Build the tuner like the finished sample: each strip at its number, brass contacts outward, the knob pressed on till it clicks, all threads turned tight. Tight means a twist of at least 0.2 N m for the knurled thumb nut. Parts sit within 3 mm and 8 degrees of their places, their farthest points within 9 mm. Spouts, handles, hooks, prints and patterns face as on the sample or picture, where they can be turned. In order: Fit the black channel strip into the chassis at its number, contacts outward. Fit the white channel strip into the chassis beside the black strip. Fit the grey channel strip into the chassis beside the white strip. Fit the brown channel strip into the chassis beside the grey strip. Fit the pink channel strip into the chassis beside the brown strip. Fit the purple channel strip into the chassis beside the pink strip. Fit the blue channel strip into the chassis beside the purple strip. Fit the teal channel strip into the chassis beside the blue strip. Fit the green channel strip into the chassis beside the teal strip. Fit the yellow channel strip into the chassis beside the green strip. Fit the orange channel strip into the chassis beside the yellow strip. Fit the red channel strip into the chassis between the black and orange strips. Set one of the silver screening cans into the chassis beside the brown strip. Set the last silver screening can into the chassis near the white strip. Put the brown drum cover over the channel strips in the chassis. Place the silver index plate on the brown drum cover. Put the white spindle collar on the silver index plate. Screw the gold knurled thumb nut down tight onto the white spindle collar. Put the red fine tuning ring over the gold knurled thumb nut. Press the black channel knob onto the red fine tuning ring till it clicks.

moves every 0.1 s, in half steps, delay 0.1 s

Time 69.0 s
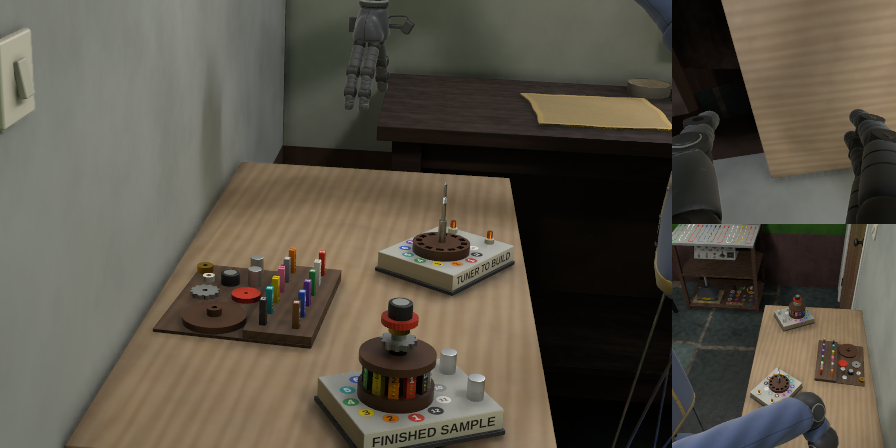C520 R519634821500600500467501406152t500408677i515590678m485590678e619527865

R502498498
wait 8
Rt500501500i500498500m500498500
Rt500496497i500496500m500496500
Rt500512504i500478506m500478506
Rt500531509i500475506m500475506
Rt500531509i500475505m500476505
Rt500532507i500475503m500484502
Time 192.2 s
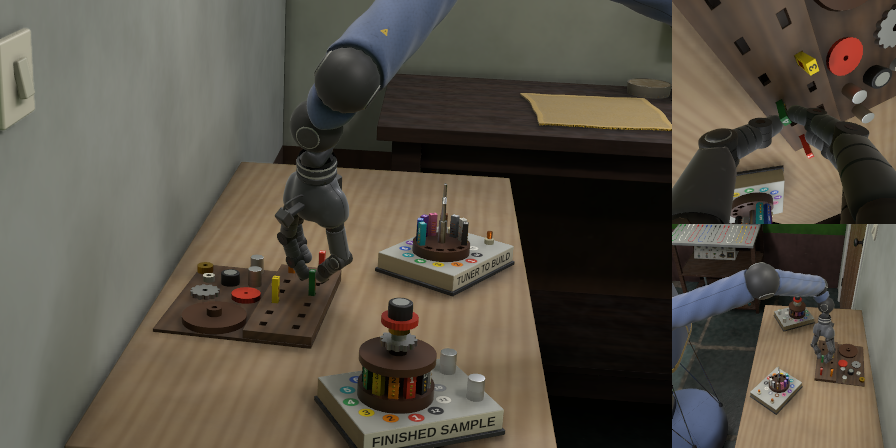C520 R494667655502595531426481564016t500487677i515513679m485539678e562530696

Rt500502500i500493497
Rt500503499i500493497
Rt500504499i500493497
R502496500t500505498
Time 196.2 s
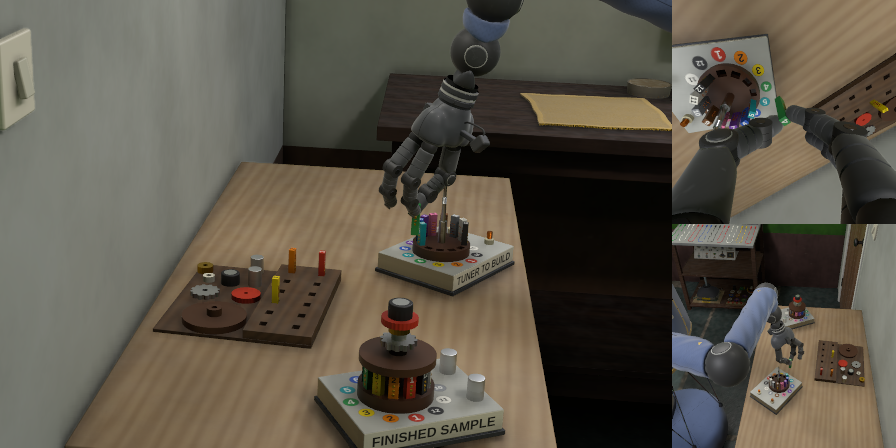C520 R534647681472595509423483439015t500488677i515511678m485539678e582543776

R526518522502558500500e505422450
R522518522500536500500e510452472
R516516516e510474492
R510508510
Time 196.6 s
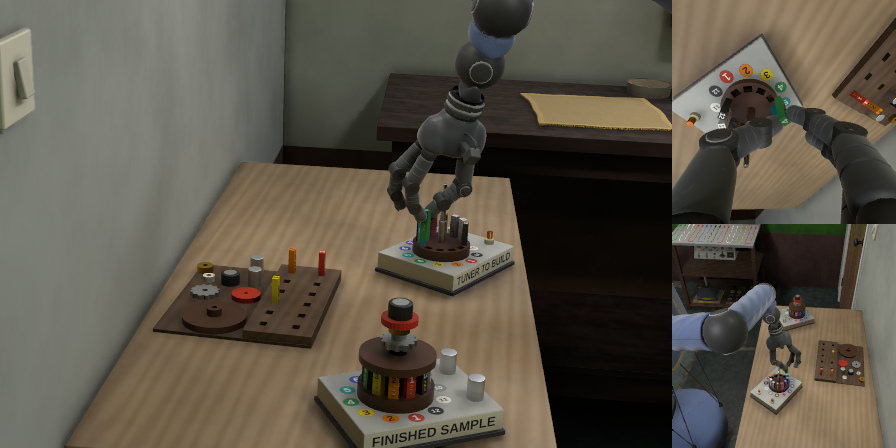C520 R539651686476595520406483471015t500488677i515511678m485539678e582525764

R506500502500500498500
hold
R502498496
hold
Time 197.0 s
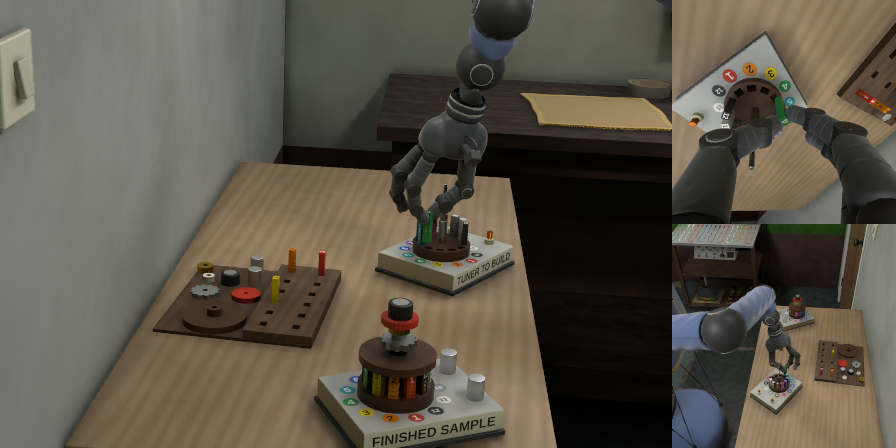C520 R540652686477595520406483471015t500488677i515511678m485539678e583524764

hold
R504502502500502500500e502496502
R506508504e504492500
R506512504498502500500e506492500
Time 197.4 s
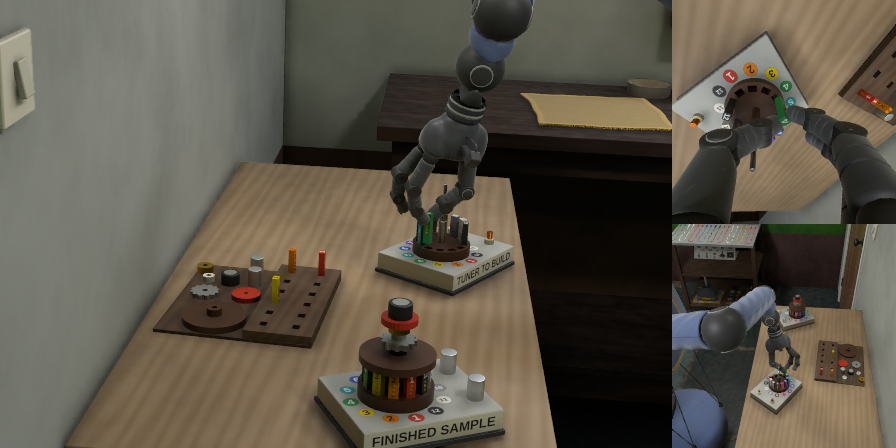C520 R540653687478595520406484472015t500488677i515511678m485539678e583523764

R506512502498502500500e506492504
R504514500e500502502
R502516500e494512502
R502514498
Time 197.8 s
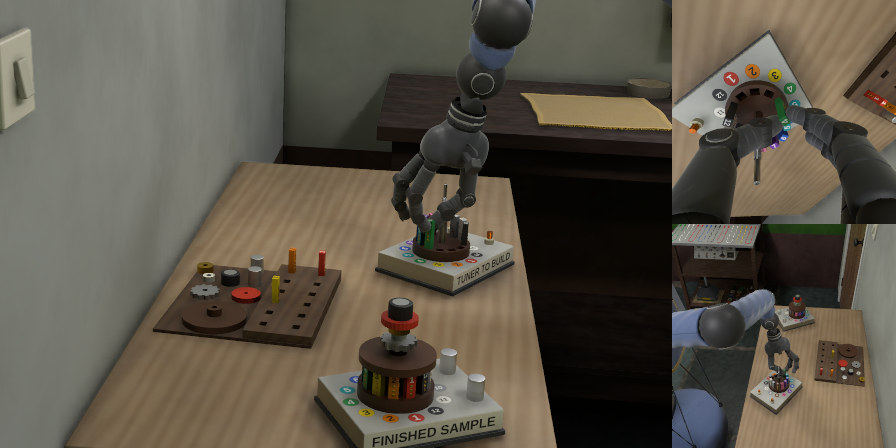C520 R541656688478596519405483473015t500488677i515511678m485539678e584521763

R502510498
hold
hold
hold
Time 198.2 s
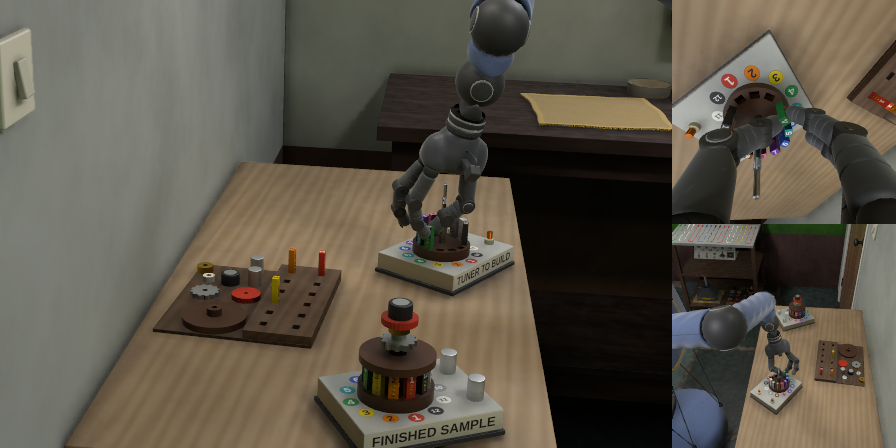C520 R541658688478596519405483473015t500488677i515511678m485539678e583523762

R502498498
Rt500497500i500503500
Rt500495500
Ri500503500
Ri500503499
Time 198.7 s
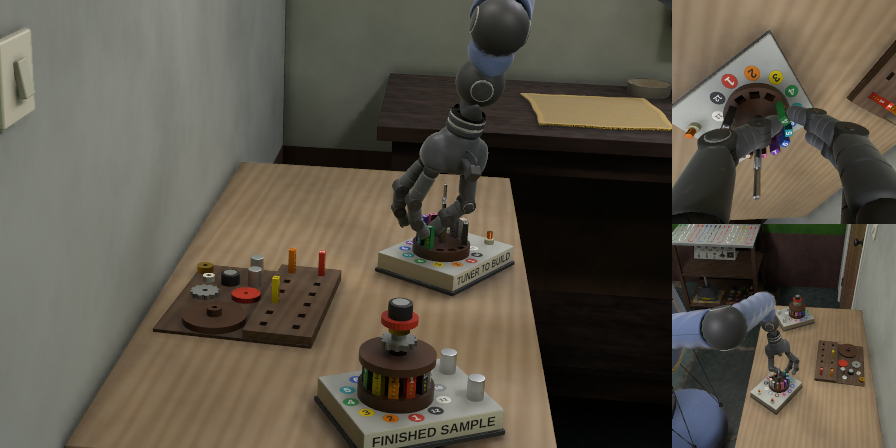C520 R541658688478596519405483473018t500486677i515513678m485539678e583523762

Rt500501500i500503499
Rt500502500i500504500
Ri500505501
Rt500502500
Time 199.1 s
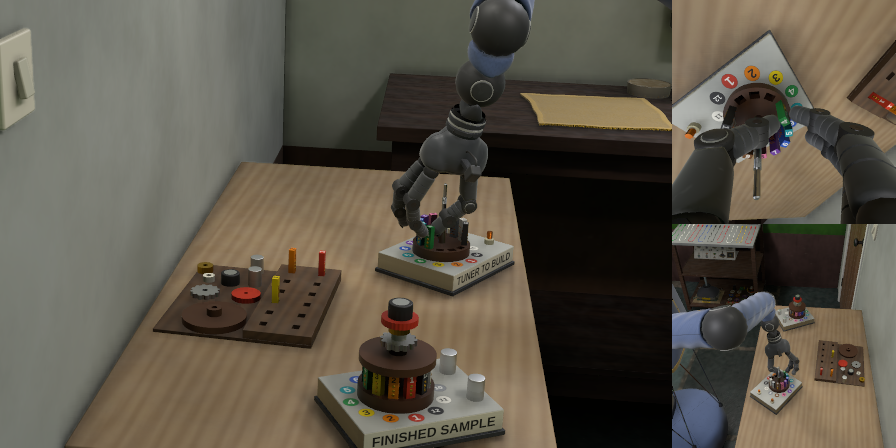C520 R541659688478596519405483473021t500484677i515517677m485539678e583523762

hold
Ri500501500
hold
hold
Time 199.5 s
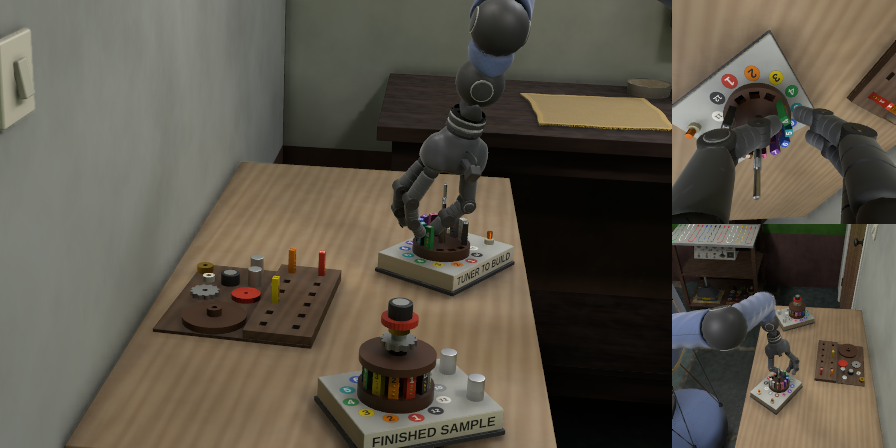C520 R541658688478596519405483473021t500486677i515520678m485539678e583523762

R502486498
R500470496
R492450490500490500500
R484440484500476500500e526470516
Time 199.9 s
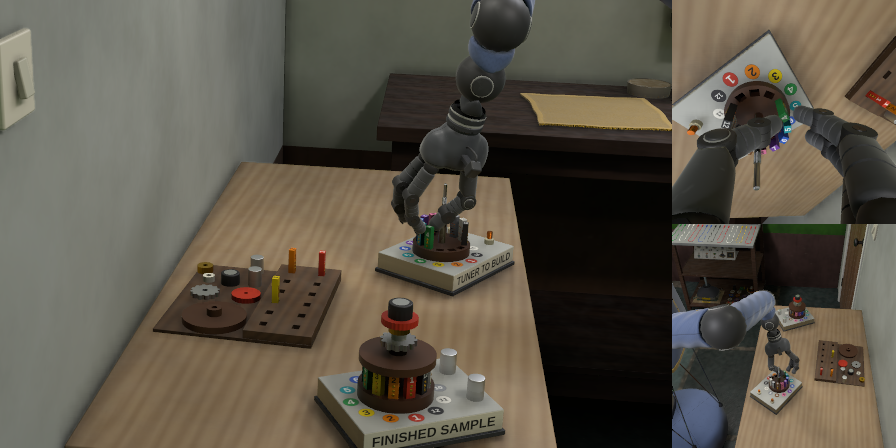C520 R541656688478596519405483473021t500486677i515520678m485539678e584521763

R480446486500452500500e532478532
R478456488500430500500e539496556
R478468492500420500500e539512570
R478476494500420502500e537520570
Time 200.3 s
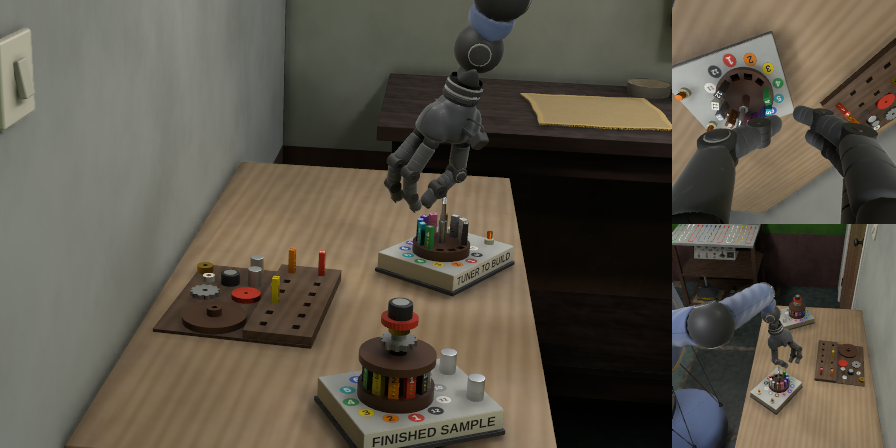C520 R536645685473596511420484442021t500486677i515520678m485539678e591516769

R478480494498420502500e537524568
R478484492498418500500e533528562
R476486490500418500500e525528552
R474488488500420500500e514528538
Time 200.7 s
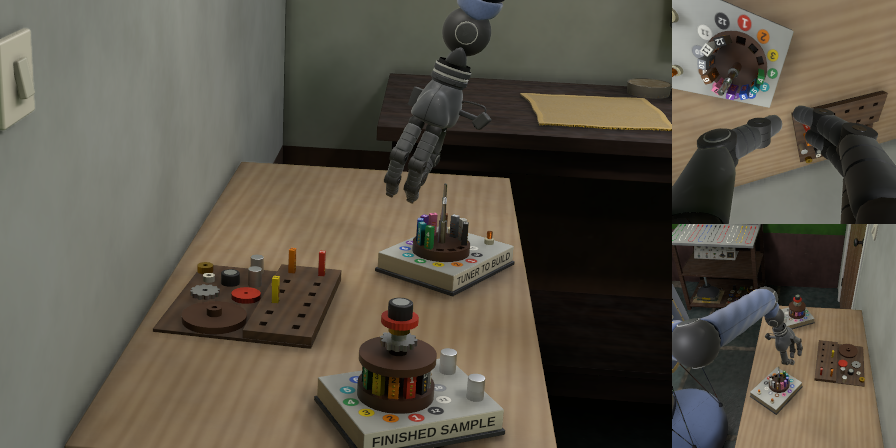C520 R531641683472596493468483407021t500486677i515520678m485539678e598520782

R474490488498418500500e510524528
R472492488498418500500e504502508
R472494486498418502500e496492490
R472496482498416502500e484496478
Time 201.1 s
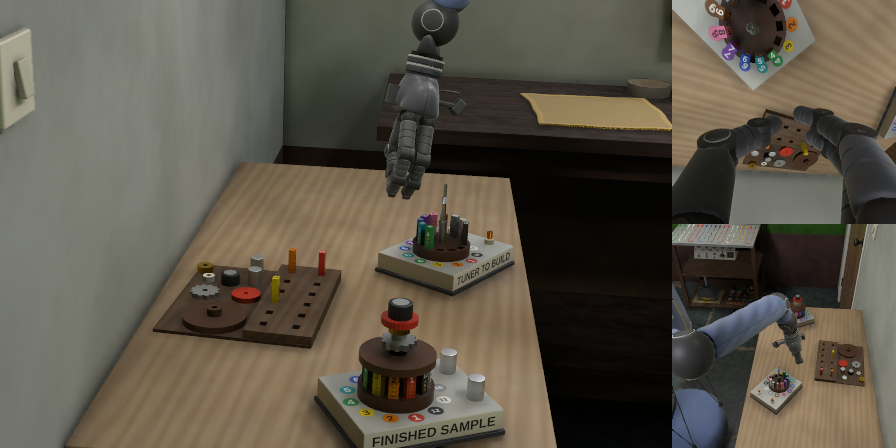C520 R525639681482596478528483405021t500486677i515520678m485539678e600522785

R472498482500414500500e472496464
R470498482500412500500e461488444
R470500480500410500500e455480427
R470502478500408500500e453474407
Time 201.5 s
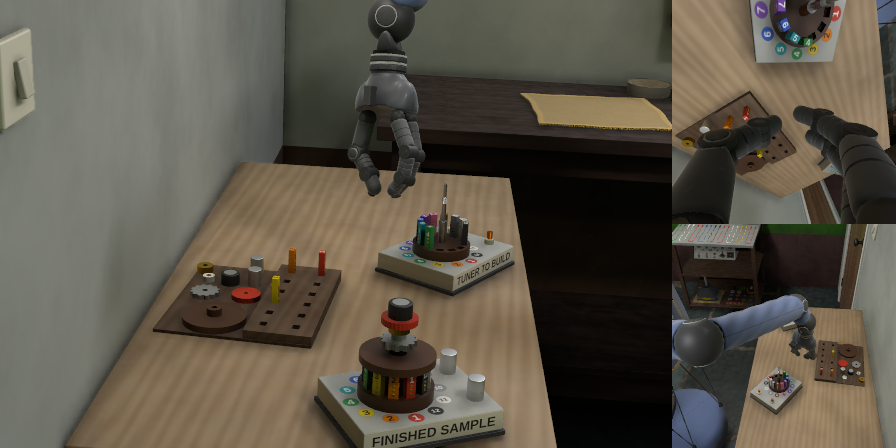C520 R519639678498596471574482435021t500486677i515520678m485539678e595519777

R472502476500410502500e453468389
R474502476500412502500e454466375
R474500478500414500500e458464362
R476502478500418500500
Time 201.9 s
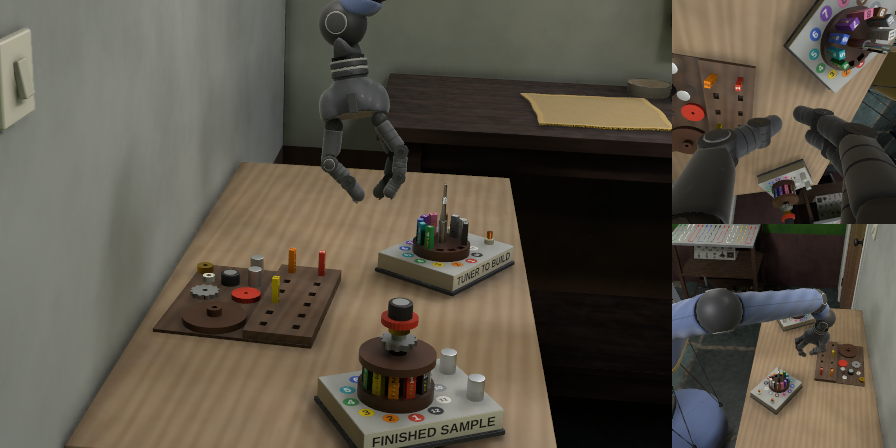C520 R512640674519595477598481505021t500486677i515520678m485539678e585512753

R478502476500420502500
R480502478500422502500e474484362
R480502478502424502500e473504378
R480504478502426502500e471522396
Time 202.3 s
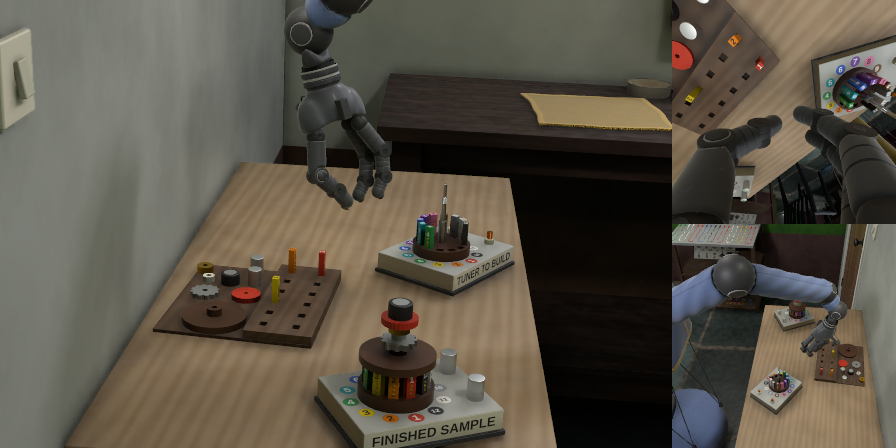C520 R507641670530595492577481561021t500486677i515520678m485539678e578505723

R482508478502424500500e473528404
R482506478502422500500e477528410
R482504476502418502500e483524414
R484506476502416500500e491518420
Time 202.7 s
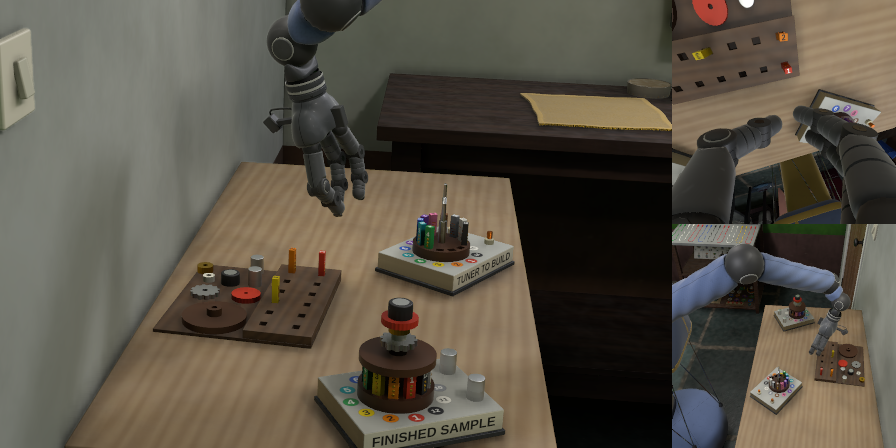C520 R502642666530595507538481590021t500486677i515520678m485539678e573509703

R482506474502412500500e495512426
R480508472502406502500e501506438
R476510470502404502500e498510462
R472512466500406502500e486524490
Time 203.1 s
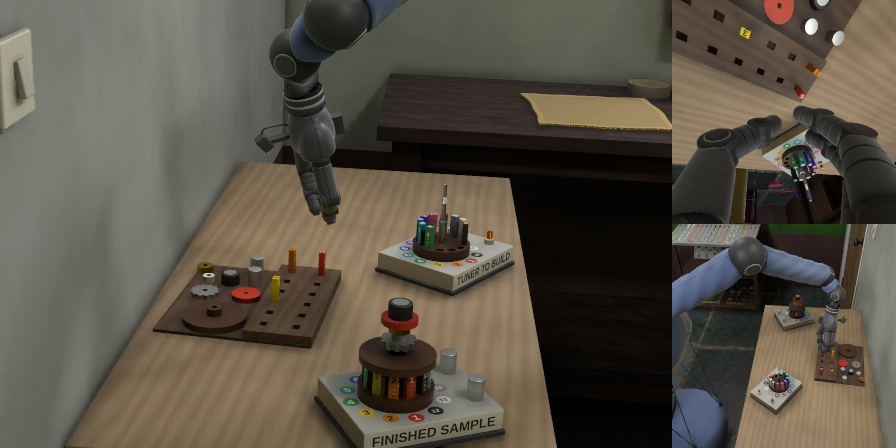C520 R496644661517595526467481592021t500486677i515520678m485539678e573510689

R457524453500428502500e476544476
R443540441500456500500e467570448
R447550445502480500500e463584450
R464552462e470574464
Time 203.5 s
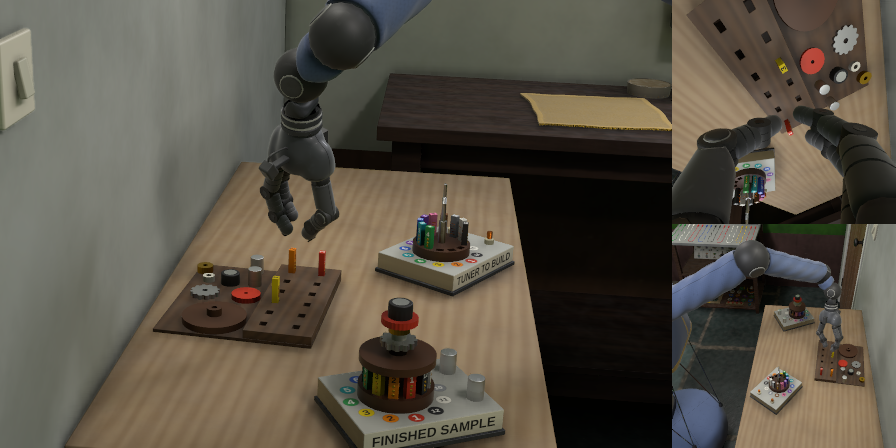C520 R486650652502595531424481562021t500486677i515520678m485539678e569518682

R482542482e480552480
R496526492
R502512498
hold
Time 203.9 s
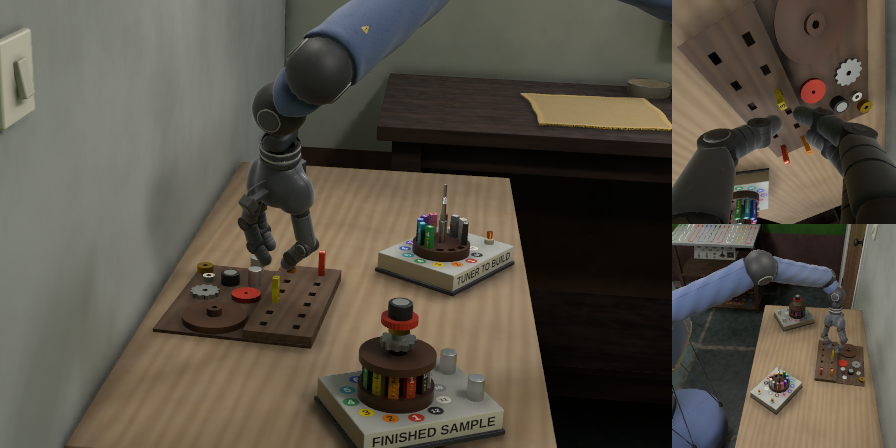C520 R481660647501595532422480560021t500486677i515520678m485539678e564529677

hold
hold
R502506498
R500514498500502502500
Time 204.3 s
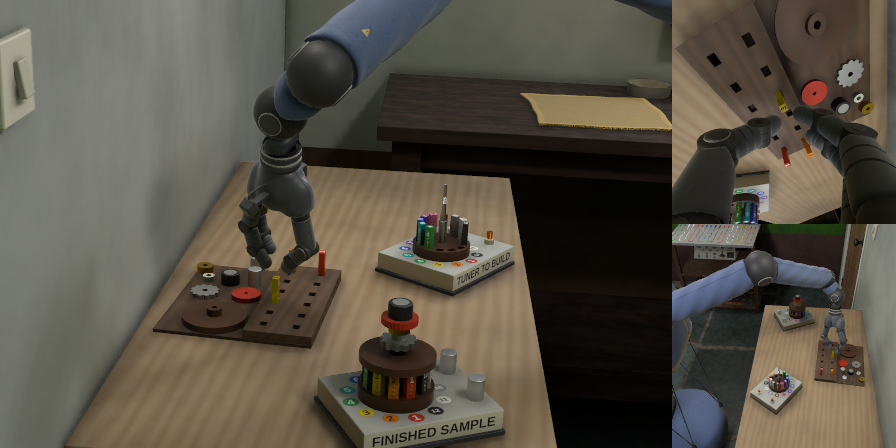C520 R481661647501595532423480560021t500486677i515520678m485539678e564529678

R500520500500504502500
R498522500500506500500
R500518498
R502514498
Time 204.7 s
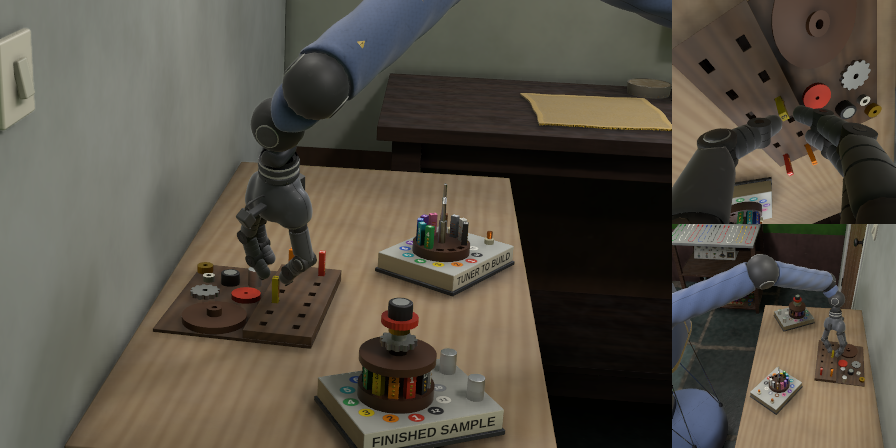C520 R480666647501595532425480563021t500486677i515520678m485539678e562532678

hold
hold
hold
hold
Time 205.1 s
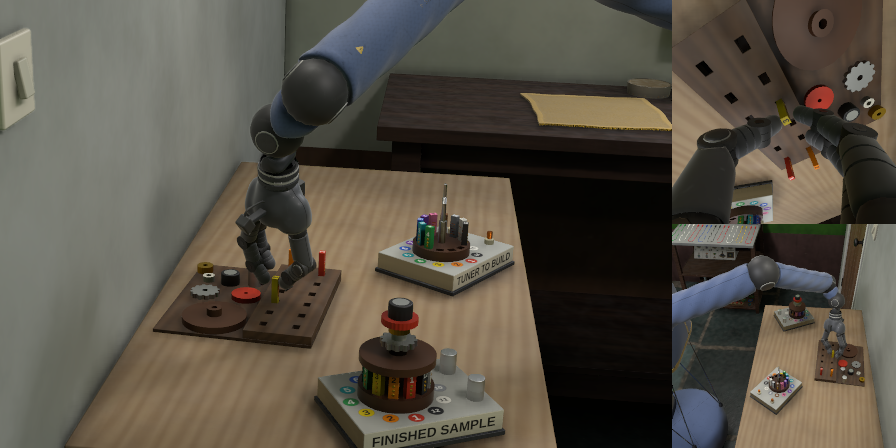C520 R480667647501595532425480563021t500486677i515520678m485539678e562534677

Rt500502500i500497501
R502498498
Ri500497501
Ri500495500
Ri500495499
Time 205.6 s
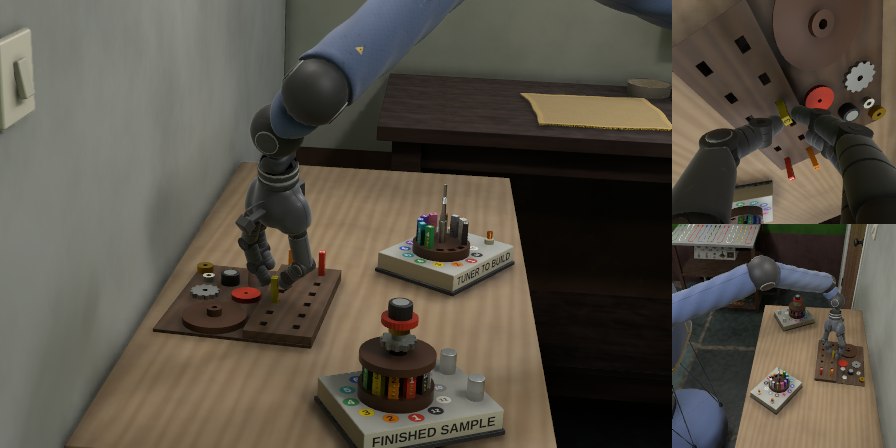C520 R480667647501595532425480563018t500488677i515517679m485539678e562534677

Ri500494499
Ri500495499
Ri500494499
Ri500493498
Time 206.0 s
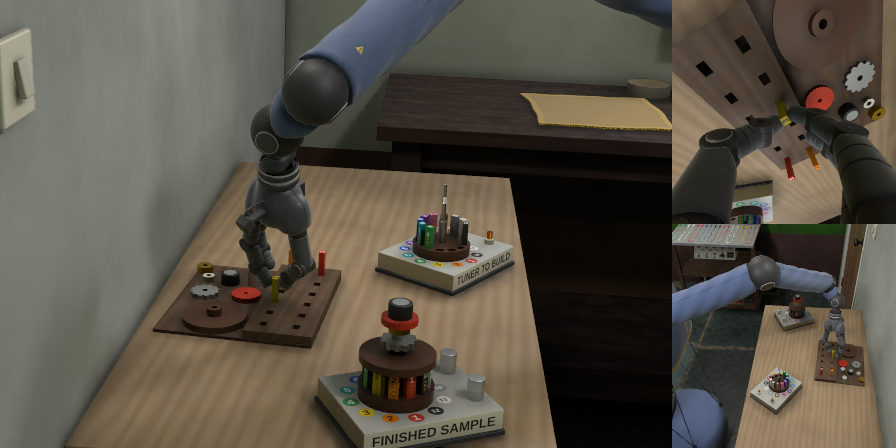C520 R480667647501595532425480563016t500488677i515513679m485539678e562534677

Rt500501499i500492497
Rt500502499
Rt500503498
R502496498t500505498
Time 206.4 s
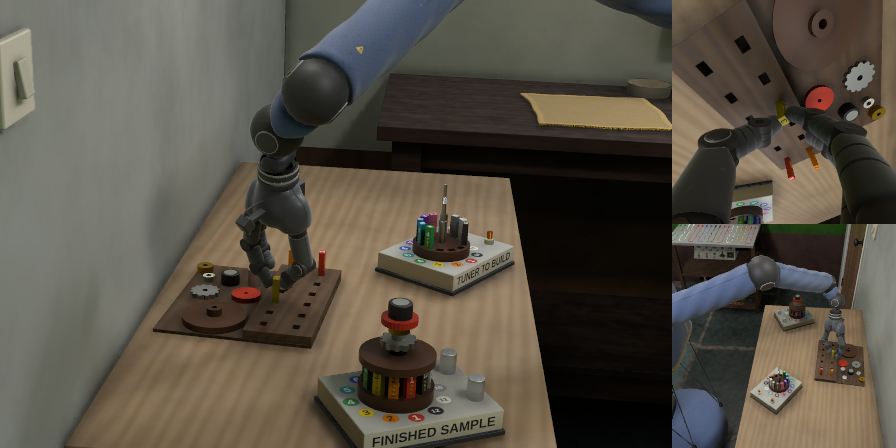C520 R480667647501595532425480563016t500487677i515511678m485539678e562534677

R502486498
R502472498
R506452500500504500500
R512440504500512500500
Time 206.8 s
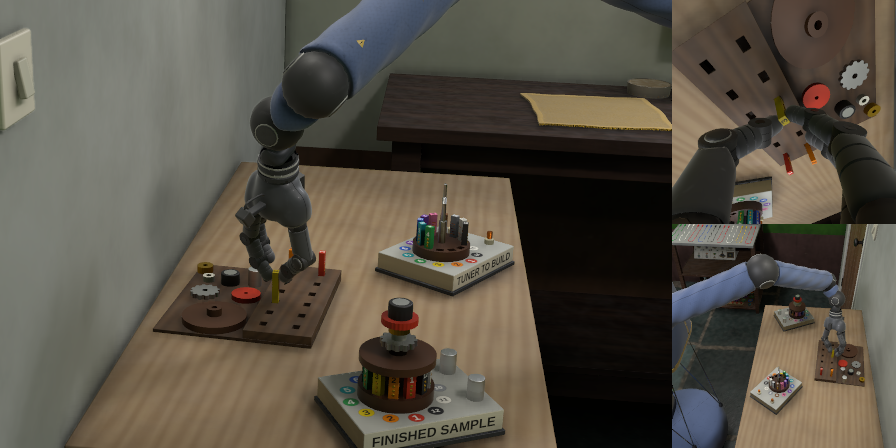C520 R480663647501595532425480563015t500487676i515511678m485538678e563532677

R522442510500534500500
R532452518500560500500
R538468520500578498500
R540478520500590498500e490516526
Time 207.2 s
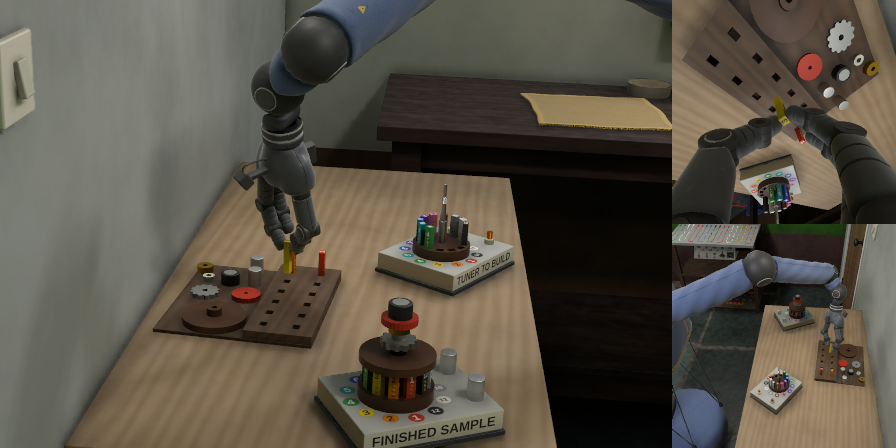C520 R486652649510595529449480584015t500487676i515511678m485538678e564527681

R540484520500596498500e489516542
R542482519500596498500
R542486521500594498500
R540490522500590498500
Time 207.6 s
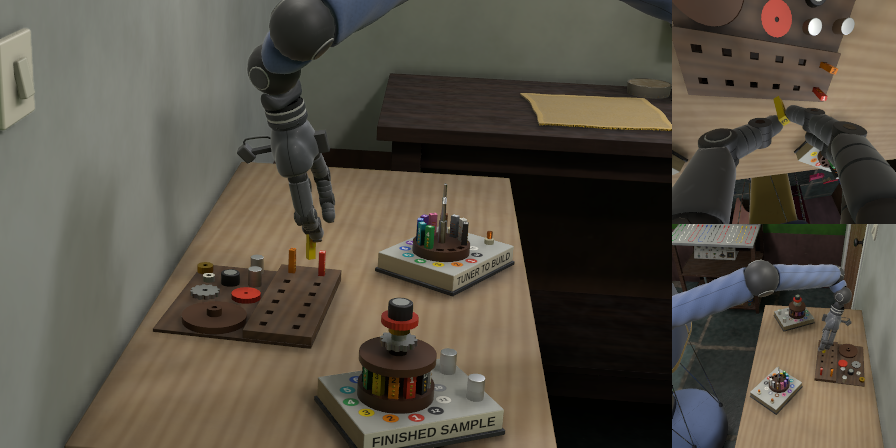C520 R495648653526595515515480597015t500487676i515511678m485538678e562529695

R540492520500586498500
R540492518498582498500
R538492516498580498500
R538494516498580498500
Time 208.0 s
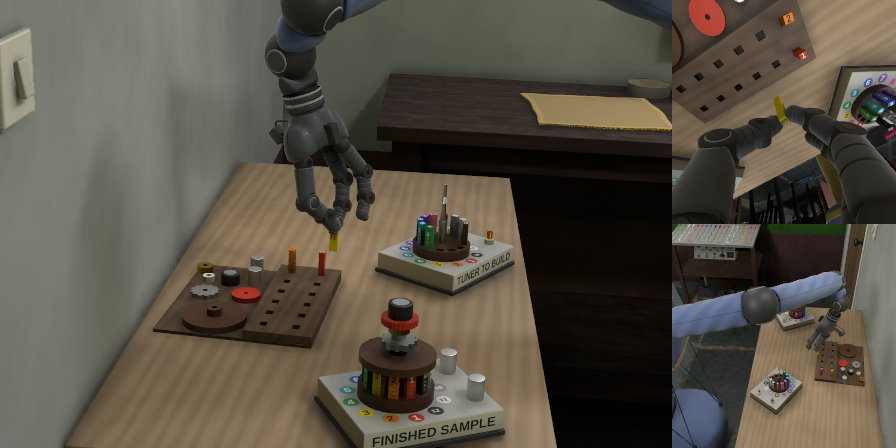C520 R503647657530595496570481569015t500487676i515511678m485538678e562535723

R538494516500578498500
R536494516500576500500e527548620
R538492516498576500500e535546620
R540492516498576500500e537548610
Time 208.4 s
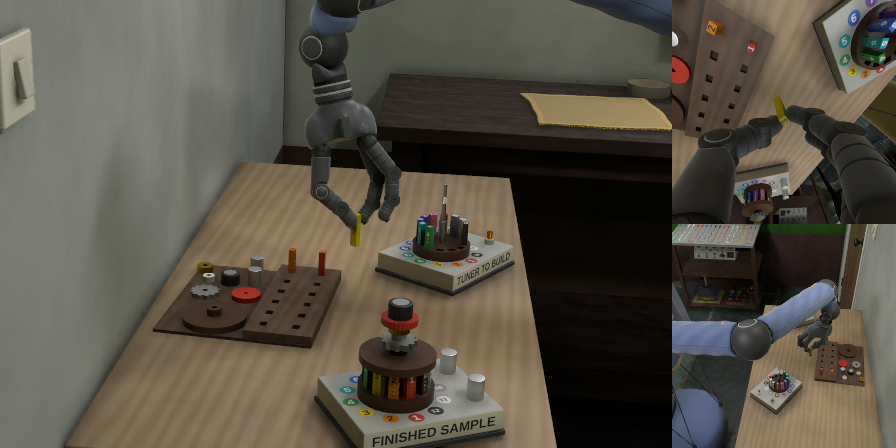C520 R510646660522596480597482518015t500487676i515511678m485538678e568544752

R540494518498578500500e541548604
R540496516498580498500e543546595
R538494516498580498500e541540582
R540496516500580500500e539534570
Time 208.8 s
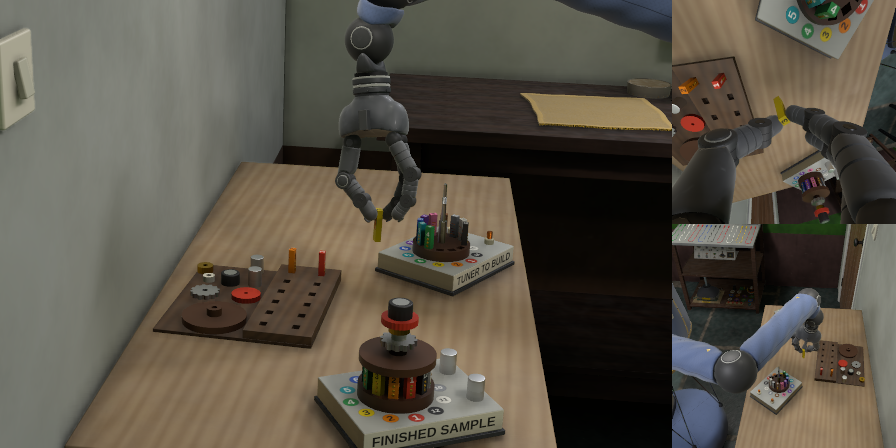C520 R518645664506595471590482461015t500487676i515511678m485538678e577553774

R540496514500578500500e537522558
R540496514498578498500
R540496516498580498500
R538498516500580498500
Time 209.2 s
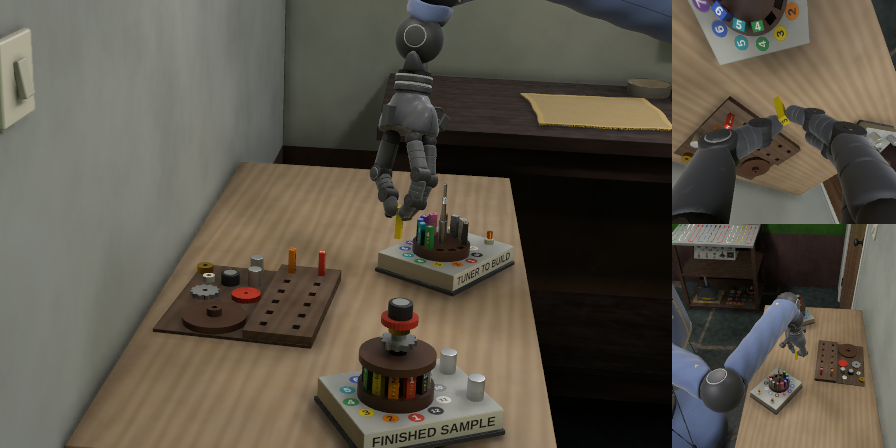C520 R526644667488595472552482417015t500487676i515511678m485538678e585558787

R538500516502578498500e506492506
R536500516502578500500e500484496
R534500516500576500500e496484488
R534504518500576500500e492468476
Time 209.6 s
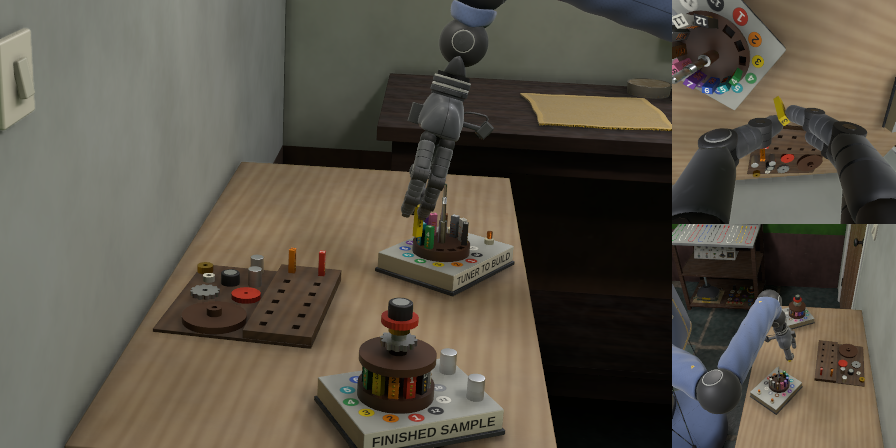C520 R534645672474595483496482402015t500487676i515511678m485538678e587556789

R534506520502574498500e494428462
R534508522502572498500e501398454
R532514530500560498500e512408464
R528522538502544500500e516430480
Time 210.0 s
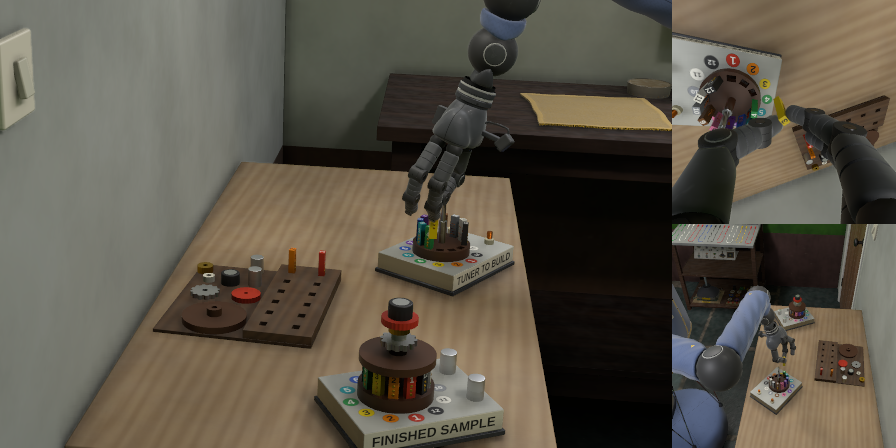C520 R541647677470595499446482418015t500487676i515511678m485538678e586542781

R520522532500524500500e516458492
R510518520e514482506
R504508510
hold
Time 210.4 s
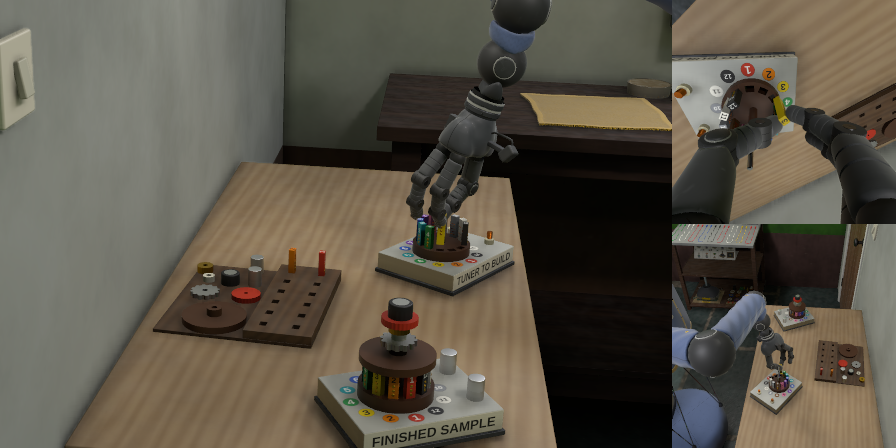C520 R544651683470595504434482427015t500487676i515511678m485539678e589530778

R502496498502500500500
hold
R502498498
R502502502498500500500
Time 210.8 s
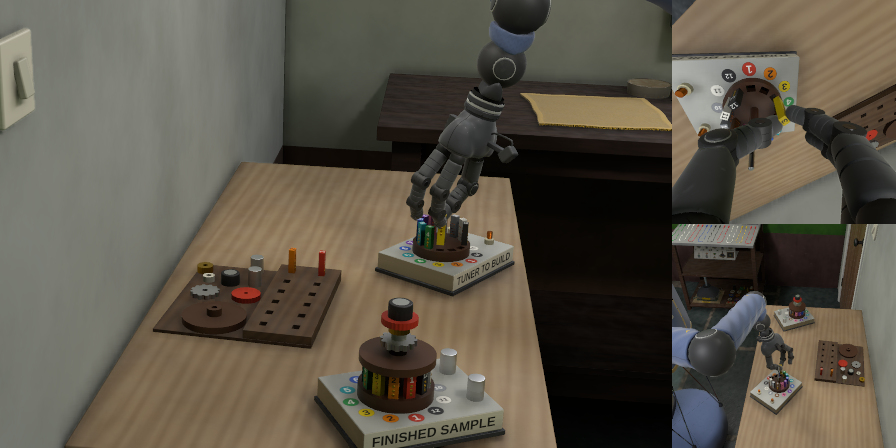C520 R544652684470595504434482427015t500487676i515511678m485539678e589530778

R502506506496500500500
R502512506
R502514504498500500500
R502516500498500500500
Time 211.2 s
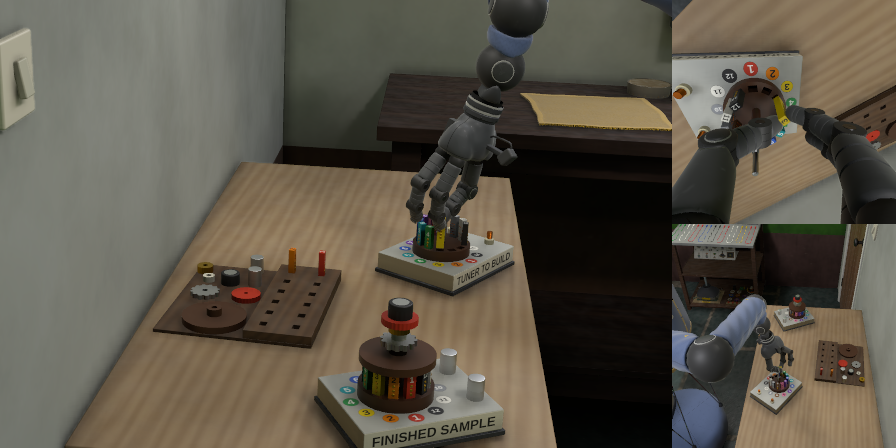C520 R544654685470595502434481427015t500487676i515511678m485539678e590532781

R502514500
R502512498
R502510498
R502506498
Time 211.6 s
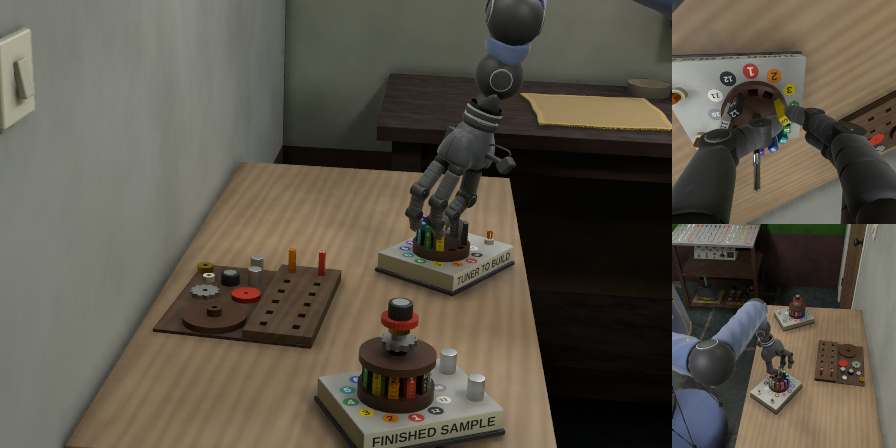C520 R544658685470595502434480428015t500487676i515511678m485539678e590535782

hold
hold
Rt500498500i500503499
Rt500497500
Rt500496501i500503500
